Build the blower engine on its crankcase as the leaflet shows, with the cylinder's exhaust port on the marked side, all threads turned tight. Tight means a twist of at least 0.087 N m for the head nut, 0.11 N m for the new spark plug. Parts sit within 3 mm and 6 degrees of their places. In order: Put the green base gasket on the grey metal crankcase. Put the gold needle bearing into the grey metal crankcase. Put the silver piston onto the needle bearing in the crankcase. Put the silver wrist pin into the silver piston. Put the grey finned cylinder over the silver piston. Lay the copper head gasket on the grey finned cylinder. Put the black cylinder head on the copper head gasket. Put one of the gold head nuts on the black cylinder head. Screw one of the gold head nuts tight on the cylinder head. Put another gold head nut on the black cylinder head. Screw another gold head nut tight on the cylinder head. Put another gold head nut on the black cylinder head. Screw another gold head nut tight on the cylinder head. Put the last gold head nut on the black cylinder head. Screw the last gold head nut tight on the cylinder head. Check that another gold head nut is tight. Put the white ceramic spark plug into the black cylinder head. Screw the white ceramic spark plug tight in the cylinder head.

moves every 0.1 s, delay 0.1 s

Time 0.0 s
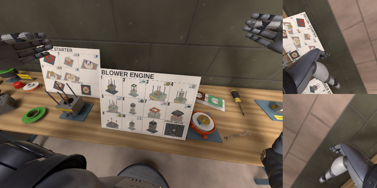C546 R582515336422493562563500578096t515488623i521606624m504606625r487607622l472604602e615596262 L429522322585493552549475417096t515512623i521394624m504394625r487393622l472396602e379597267

hold
R500498500 L500498500
R500495500e500495500 L500495500e500495500
R500490500e500490499 L500490500e501490500
R500485499e500485499 L500485499e501485500
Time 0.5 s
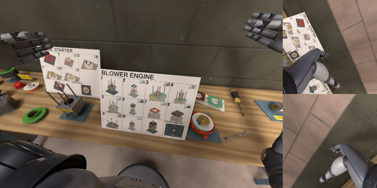C546 R582515336422493562562500578096t515488623i521606624m504606625r487607622l472604602e615596262 L429522322585493552549475417096t515512623i521394624m504394625r487393622l472396602e378597267

R500481499e500481500 L500481499e500481500
R500476500e501477502 L500476500e498476501
R500474500e501475503 L500474500e497473502
R500477500e501478501 L500477500e499477501
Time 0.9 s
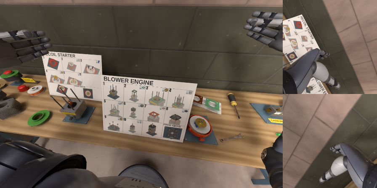C546 R582514336422492562563500578096t515488623i521606624m504606625r487607622l472604602e615596263 L429521322585493552549475417096t515512623i521394624m504394625r487393622l472396602e378597268

R500480500e500480499 L500480500e500480499
R501481500e500481499 L500480500e501481499
R501480500e500480500 L500480500e501480500
R500479500e500479501 L500479500e500479500
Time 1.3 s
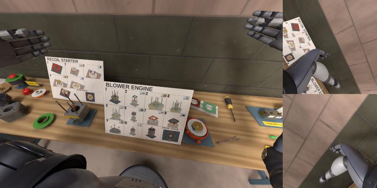C546 R582514336422493562563500578096t515488623i521606624m504606625r487607622l472604602e615596263 L429520322585493552549475417096t515512623i521394624m504394625r487393622l472396602e378596268

R499480500e500480500 L500480500e500480500
R500479500e500480500 L500480499e500480500
R500480500e500480500 L500481499e501481500
R500480499e500480500 L500480500e500480500
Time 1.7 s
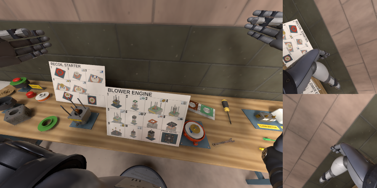C546 R582513336422493562563500578096t515488623i521606624m504606625r487607622l472604602e616595263 L429520322585493552549475417096t515512623i521394624m504394625r487393622l472396602e378596268

R500481499e500481499 L500480500e500481500
R500480500e500480499 L500480500e500480500
R500480500e500480500 L500480500e500480500
R500480500e500480500 L500480500e500481500
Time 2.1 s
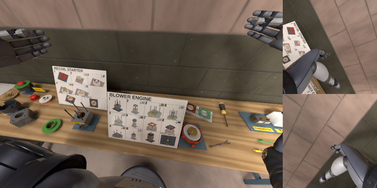C546 R582513336422493562562500578096t515488623i521606624m504606625r487607622l472604602e616595263 L429520322585493552549475417096t515512623i521394624m504394625r487393622l472396602e378596268

R500480500e500480500 L500480500e500480500
R500480500e500480500 L500480500e500480500
R500481500e500481500 L500481500e500481500
R500481500e500481500 L500481500e500482500
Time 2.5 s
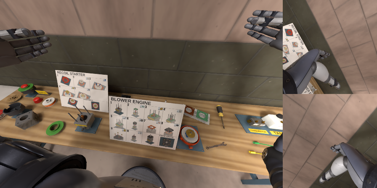C546 R582513336422493562563500578096t515488623i521606624m504606625r487607622l472604602e616595263 L429520322585493552549475417096t515512623i521394624m504394625r487393622l472396602e378596268

R500481500e500481500 L501481500e500481500
R501483500e499483499 L501483500e502484499
R501487500e498487497 L500488499e504489497
R500493499e499492497 L500493499e503494498
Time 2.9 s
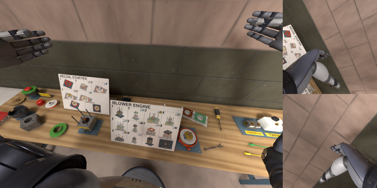C546 R582514336422493562563500578096t515488623i521606624m504606625r487607622l472604602e615596263 L429521322585493552549475417096t515512623i521394624m504394625r487393622l472396602e378596268

L500497500
R500499500
hold
hold
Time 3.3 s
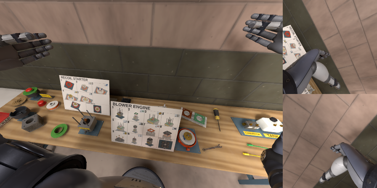C546 R582515336422493562563500578096t515488623i521606624m504606625r487607622l472604602e615596262 L429522322585493552549475417096t515512623i521394624m504394625r487393622l472396602e379597267

hold
hold
R499500500500499501500
R497500500500497503500
R495501500499495507500e500502497
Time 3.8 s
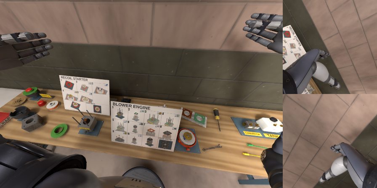C546 R582515336422492562562501578096t515488623i521606624m504606625r487607622l472604602e615596262 L429522322585493552549475417096t515512623i521394624m504394625r487393622l472396602e379597267

R492501500499492510500e501503495
R491501499499490513500e500505495
R490502498498488517500e499507494
R490501498497485521500e499508493
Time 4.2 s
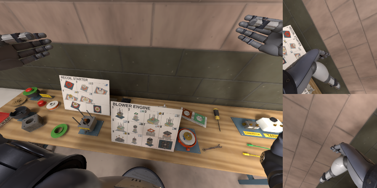C546 R578515335417481553552510585096t515488623i521606624m504606625r487607622l472604602e615598261 L429522322585493552549475417096t515512623i521394624m504394625r487393622l472396602e379597267

R491500498496483525500e498509492
R494500497494482528500e498510491
R498500496493481532500e498511489
R503499497491480536500e499511487
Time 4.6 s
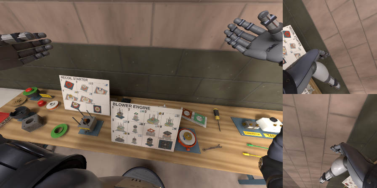C546 R574514333419453535522530593096t515488623i521606624m504606625r487607622l472604602e614602257 L429522322585493552549475417096t515512623i521394624m504394625r487393622l472396602e379597267

R510500499489479539500e498511487
R518502501488479543500e497513486
R526506504486479547500e496513485
R534511509485479549500e496513484
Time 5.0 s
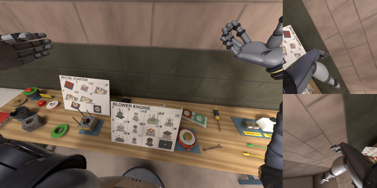C546 R580513332450417524470543585096t515488623i521606624m504606625r487607622l472604602e613607251 L429522322585493552549475417096t515512623i521394624m504394625r487393622l472396602e379597267

R540518513484480552500e496512483
R546529517482481555500e496512482
R549540520481481556500e496512481
R550552523481483558500e495511481
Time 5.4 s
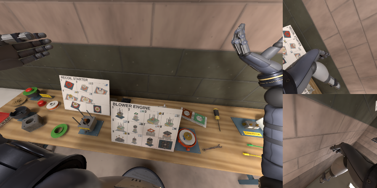C546 R600521339513410542421516559096t515488623i521606624m504606625r487607622l472604602e612612244 L429522322585493552549475417096t515512623i521394624m504394625r487393622l472396602e379597267

R548564523481486559500e495510481
R544577520480488560500
R537587516480491560500
R529592510480494559500
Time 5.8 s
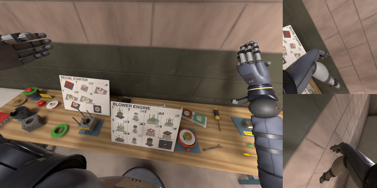C546 R623551350560465571422456544096t515488623i521606624m504606625r487607622l472604602e610617235 L429522322585493552549475417096t515512623i521394624m504394625r487393622l472396602e379597267

R521592504481497557500
R515585498482500553500
R510575493482503547500
R506561490483504541500
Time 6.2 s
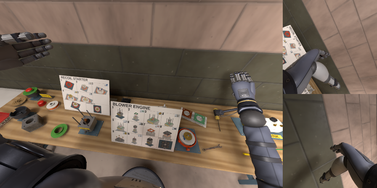C546 R633594352554540574475424560096t515488623i521606624m504606625r487607622l472604602e608619227 L429522322585493552549475417096t515512623i521394624m504394625r487393622l472396602e379597267

R503547488484505536500
R501535487485504531500
R498526488486503527500e508493500
R496520488487503523500
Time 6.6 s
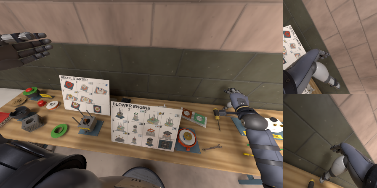C546 R633618347523579556520440577096t515488623i521606624m504606625r487607622l472604602e612617224 L429522322585493552549475417096t515512623i521394624m504394625r487393622l472396602e379597267

R494516488488502520500
R493513488489501518500
R492509489491500516500
R493506490492500512500
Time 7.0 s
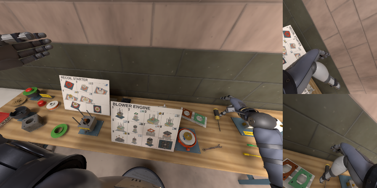C546 R630627341497592540538465585096t515488623i521606624m504606625r487607622l472604602e614614224 L429522322585493552549475417096t515512623i521394624m504394625r487393622l472396602e379597267

R494504492493500509500
R495503494495500507500
R497502496497500505500
hold
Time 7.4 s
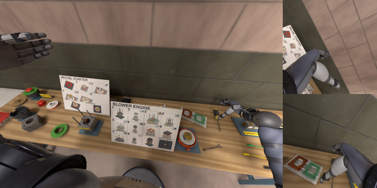C546 R626629337482594530543480588096t515488623i521606624m504606625r487607622l472604602e616613224 L429522322585493552549475417096t515512623i521394624m504394625r487393622l472396602e379597267

hold
hold
hold
L501500501500501501500
L503500503501502503500
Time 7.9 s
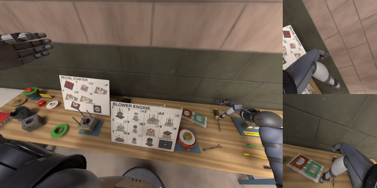C546 R626629336480594529543481588096t515488623i521606624m504606625r487607622l472604602e616613224 L429522322585493552549475417096t515512623i521394624m504394625r487393622l472396602e379597267

L505501505502503504500e502499506
L507501508502504506500e502499510
L510502510502505508500e502498512
L512503511503506510500e503497513
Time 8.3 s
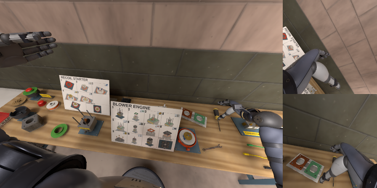C546 R626629336480594529543481588096t515488623i521606624m504606625r487607622l472604602e616613224 L432523325588498547546481414096t515512623i521394624m504394625r487393622l472396602e379596270

L514503513504507511500e503497514
L516503514505508513500e503496515
L518504515506508514500e503495516
L520506516506509516500e503494517
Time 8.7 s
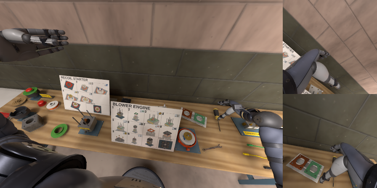C546 R626629336480594529543481588096t515488623i521606624m504606625r487607622l472604602e616613224 L438525330592512537538494408096t515512623i521394624m504394625r487393622l472396602e380595276

L522507517507509517500e504492518
L523507518508509518500e504492519
L524509518509510519500e505491519
L524511518509510520500e504490517
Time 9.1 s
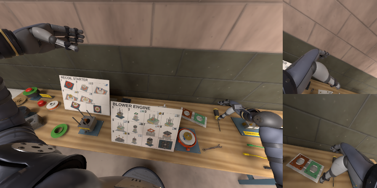C546 R626629336480594529543481588096t515488623i521606624m504606625r487607622l472604602e616613224 L448529338590534527523513404096t515512623i521394624m504394625r487393622l472396602e382591284

L524512517509510521500e504488517
L523513517510510521500e504488516
L522515517511510521500e504488515
L521516517510510521500e503487514
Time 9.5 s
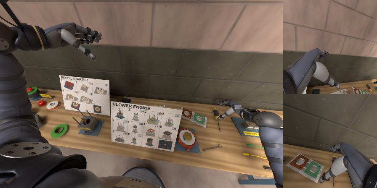C546 R626629336480594529543481588096t515488623i521606624m504606625r487607622l472604602e616613224 L458536345579558520501531405096t515512623i521394624m504394625r487393622l472396602e383586291

L518516517510510521500e503486513
L516517516510509521500
L514518515510509520500
L511517514509508518500e502488508
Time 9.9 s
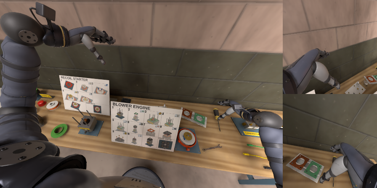C546 R626629336480594529543481588096t515488623i521606624m504606625r487607622l472604602e616613224 L465544353559578519475541412096t515512623i521394624m504394625r487393622l472396602e385580297

L508516514508508517500e499487505
L506515513508507516500e500488505
L504514511507506515500e501490505
L503513510506505513500e500491503
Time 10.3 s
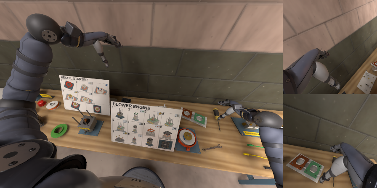C546 R626629336480594529543481588096t515488623i521606624m504606625r487607622l472604602e616613224 L468551359540589523454542422096t515512623i521394624m504394625r487393622l472396602e385574301

L501511509505505511500e501492503
L500509507504504509500e500494502
L500507505503503507500e499495501
L500504504502502504500e499497500
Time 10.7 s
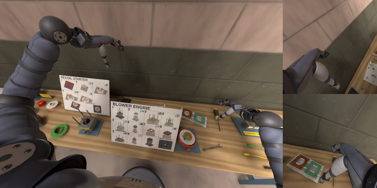C546 R626629336480594529543481588096t515488623i521606624m504606625r487607622l472604602e616613224 L468556363527592527442538428096t515512623i521394624m504394625r487393622l472396602e386571302

L500502502501501502500
hold
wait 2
Rm500498500
Ri498500500m500481499r500489501l500498501
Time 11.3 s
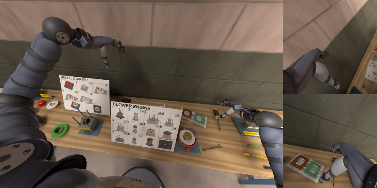C546 R626629336480594529543481588096t515488623i521606624m504606625r487607622l472604602e616613224 L468557364524593528440537429096t515512623i521394624m504394625r487393622l472396602e386570302

Ri496500500m500456485r500458494l502476507
Ri495500500m502444462r502436467l506446496
Rm502458456r503448447l507438468
Ri498500500m502481468r502477454l504461454
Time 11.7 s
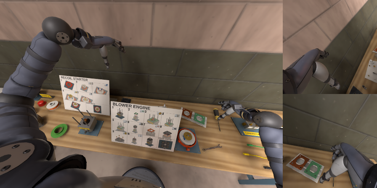C546 R626629336480594529543481588077t515488623i517605624m505553601r488551604l476564606e616613224 L468557364525593528440537429096t515512623i521394624m504394625r487393622l472396602e386570302

Rr501497475l502488462
Rm500498493r500500493
Rt500501500i500499500m500500495r500499497
R500505500500500501500t500504501i500496501r500500498l500500498
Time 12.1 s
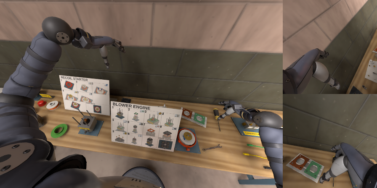C546 R626629336480594529543481588072t515488623i516605624m506543577r490540567l479539561e616613224 L468557364525593528440537429096t515512623i521394624m504394625r487393622l472396602e386570302

R499514501500500503500t500517504i500484504m500500497r500500497l500500497
R499524502499501506500t500502501i500499501m501500500r500500499l500500499
R500532503499502508500
R500539504498502510500t500493498m500500501r500500501
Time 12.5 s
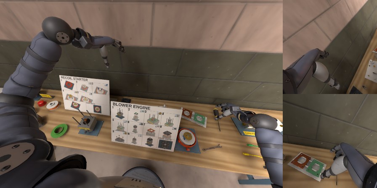C546 R626637337475592529545485588060t515496625i516598626m506543574r490540565l478539559e614614224 L468557364525593528440537429096t515512623i521394624m504394625r487393622l472396602e386570302

R499545504498502511500
R499543504498502510500
R499538503498501509500
R499530503499501507500
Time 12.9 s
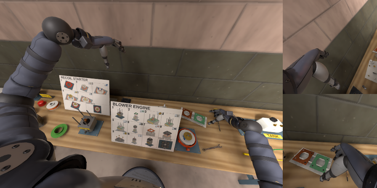C546 R625655338461588526549495587066t515491624i516600626m506543574r490540566l478539560e609618227 L468557364525593528440537429096t515512623i521394624m504394625r487393622l472396602e386570302

R499522502499501505500
R500512501499501503500
R500504500
hold
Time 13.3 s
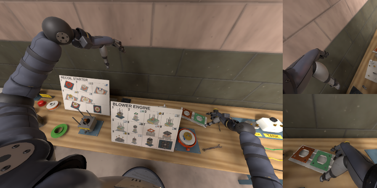C546 R625663339455586526550500587066t515491624i516600626m506543574r490540566l478539560e607620230 L468557364525593528440537429096t515512623i521394624m504394625r487393622l472396602e386570302

hold
hold
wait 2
R499507507
R498513513
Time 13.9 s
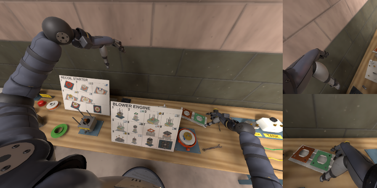C546 R624664339456586526550500587066t515491624i516600626m506543574r490540566l478539560e607620230 L468557364525593528440537429096t515512623i521394624m504394625r487393622l472396602e386570302

R498516512500499500500
R499516508
R499516504
R500514501
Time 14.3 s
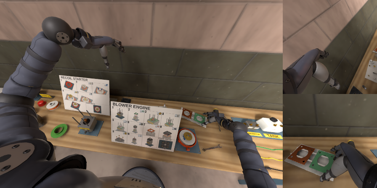C546 R624671344455586525549500587066t515491624i516600626m506543574r490540566l478539560e605620236 L468557364525593528440537429096t515512623i521394624m504394625r487393622l472396602e386570302

R500508499
hold
R500500500
hold
hold
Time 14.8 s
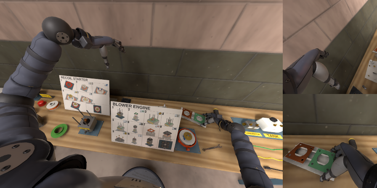C546 R624674344455586525549500587066t515491624i516600626m506543574r490540566l478539560e603621238 L468557364525593528440537429096t515512623i521394624m504394625r487393622l472396602e386570302

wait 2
Rt500511501i500494500
Rt500514501i500490500
Rt499513500i499492499
Rt499500500i499498499
Rt500501500i500504500m500500499
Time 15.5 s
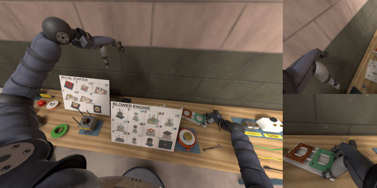C546 R624674344455586525549500587052t515501624i515593626m506543574r490540566l478539560e603621238 L468557364525593528440537429096t515512623i521394624m504394625r487393622l472396602e386570302

Rt500506501i500499502m500500497r500501498l501500498
Rt501515500i501491501r500500497
Rm500500497l501500497
Rm500500497r500500497
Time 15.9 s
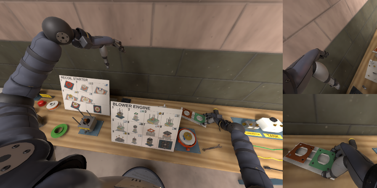C546 R624674344455586525549500587051t515503625i515595626m506543572r490540564l479539558e603621238 L468557364525593528440537429096t515512623i521394624m504394625r487393622l472396602e386570302

Ri500490501m500500497r500500497l501500497
Rm500500497
Rm500500497r500500497l500500498
Rm500500497l500500498
R500494500
R500484500m500500497r500501498l500501498
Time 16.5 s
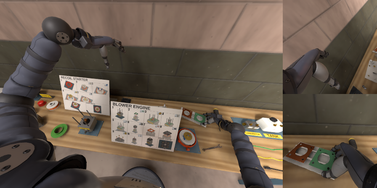C546 R624674344455586525549500587051t515504625i515595626m506544567r490540559l479539554e603621238 L468557364525593528440537429096t515512623i521394624m504394625r487393622l472396602e386570302

R500475500
R498471499500501498500t500511500i500489501m500501498r500501498
R494467500501502493500
R489463501502504486500m500501499r499501499l500501499
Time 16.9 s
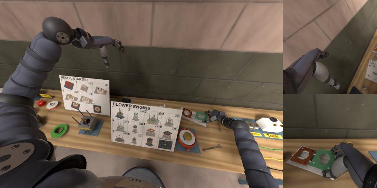C546 R623664344457586526550499587049t515505624i515594626m506544564r490541557l479540552e606620235 L468557364525593528440537429096t515512623i521394624m504394625r487393622l472396602e386570302

R483457501502505481500
R480449501502506479500
R479445501503507481500r500502499l500501499
R479444502503506486500
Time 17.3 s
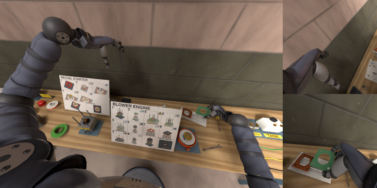C546 R618646345482594531554483583049t515505624i515594626m506545563r490542557l478541551e605621231 L468557364525593528440537429096t515512623i521394624m504394625r487393622l472396602e386570302

R480444502502505490500
R481445503501504493500
R482446503501504497500
R481445502501503499500
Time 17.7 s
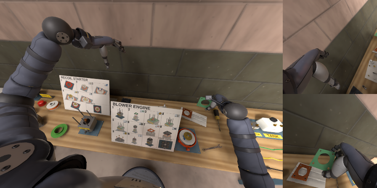C546 R609621345501594535557470577049t515505624i515594626m506545563r490543556l478542551e602621239 L468557364525593528440537429096t515512623i521394624m504394625r487393622l472396602e386570302

R481445502500503499500
R482445502500503499500
R482448502501503499500
R483453501501503498500
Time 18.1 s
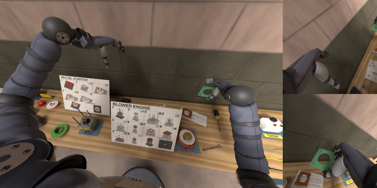C546 R601597346505593536560468573049t515505624i515594626m506545563r490543556l478542551e602615255 L468557364524593528440537429096t515512623i521394624m504394625r487393622l472396602e386570302

R486462501501503497500
R490472501501502497500
R495484500501501498500
R498494500
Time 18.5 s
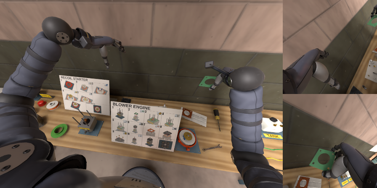C546 R596580347510592538562465570049t515505624i515594626m506545563r490543556l478542551e600607268 L468557364525593528440537429096t515512623i521394624m504394625r487393622l472396602e386570302

R500499500
hold
hold
B500500505
